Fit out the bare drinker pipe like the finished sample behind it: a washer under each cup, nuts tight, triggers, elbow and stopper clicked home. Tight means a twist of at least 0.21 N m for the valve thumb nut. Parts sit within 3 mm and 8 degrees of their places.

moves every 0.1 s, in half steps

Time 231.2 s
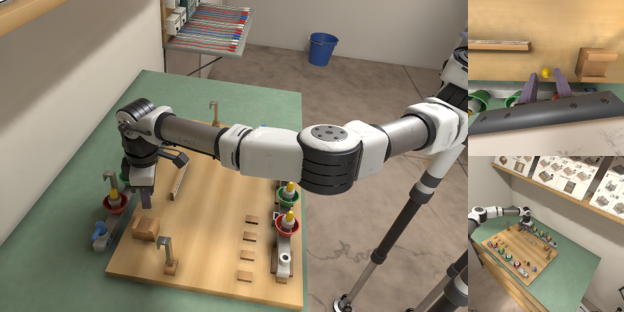C540 R460654388501600501512501401032e539580348

R500518500
hold
R500502500
R500500500498500500477
hold
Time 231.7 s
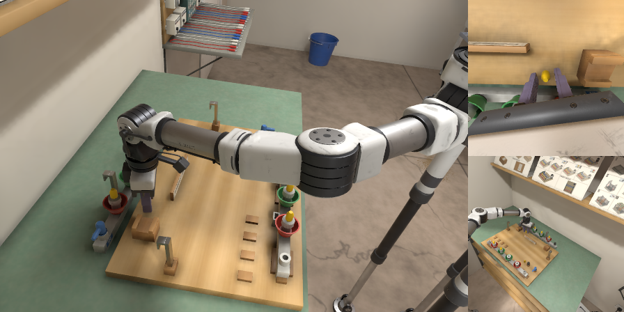C540 R460656388500600500512500401032e539581349

hold
hold
hold
hold
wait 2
R514472504
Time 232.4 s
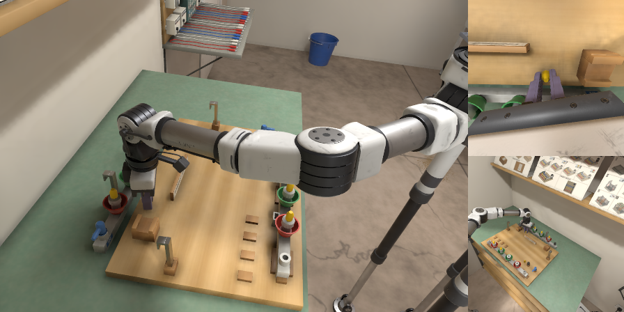C540 R460656388501600500512500401015e539581349

R529442510
R557434515
R582448524
R597462528
R603470531
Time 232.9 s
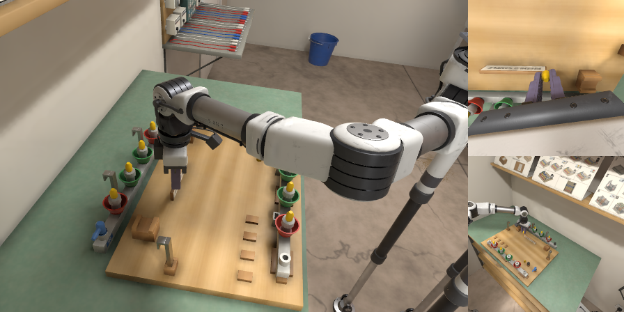C540 R479642394500600500512500401015e547571338

R605478529
R605480531
R605480531
R607482532
R607482532
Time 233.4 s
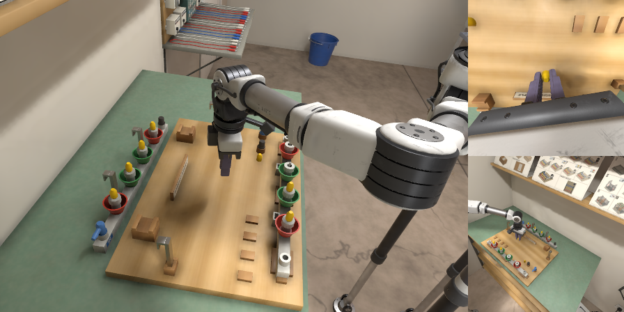C540 R507637402500600499512499401015e556564329

R605482533
R605482533
R605482533
R607484532
R603490531
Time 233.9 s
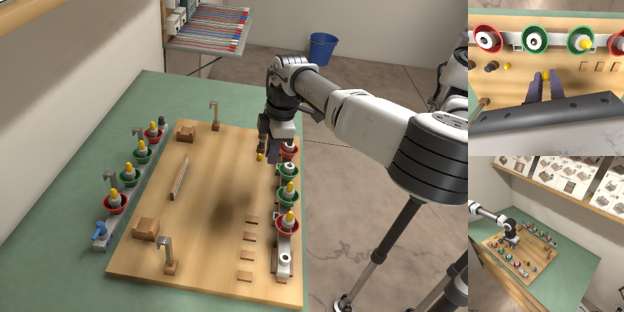C540 R535632410500600499512499401015e562557325

R583502527
R558512519
R531512510
hold
hold
hold
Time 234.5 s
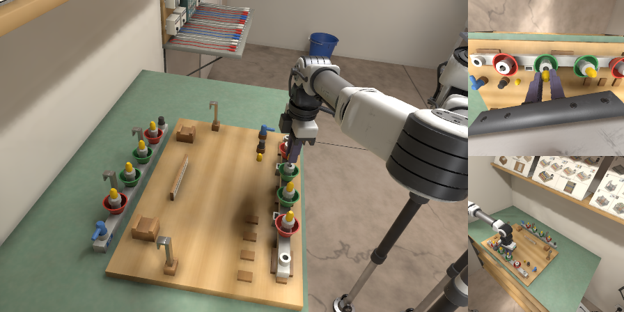C540 R546634413501600499512499401015e562557326

hold
R502506500
R502512500500500502500
R502518500
R500520500
R500520500
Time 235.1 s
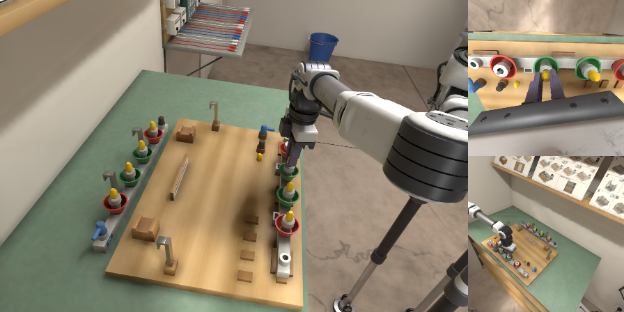C540 R546637413500600499512499401015e561558326

R500518500
R500518500
R498522500
hold
R500520500
